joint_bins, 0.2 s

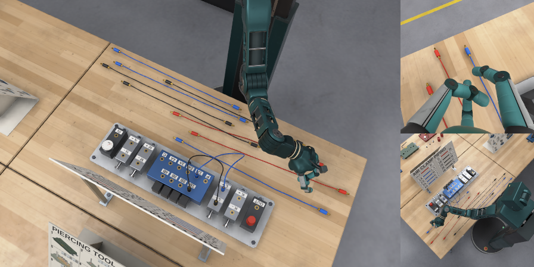R joints -34 28 82 63 -80 82, 457 435 96, 21 59 -78, 62 -70 -36, 29, tips 0 29 107, 17 10 152, -17 10 152. Torso joints 670. Base. Camera 975 245 1233, -40 -19 -90, -46 89 2

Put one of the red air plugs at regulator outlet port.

113 132 97 148 168 151 51 128 128 128 128 128 128 128 128 128 128 128 128 128
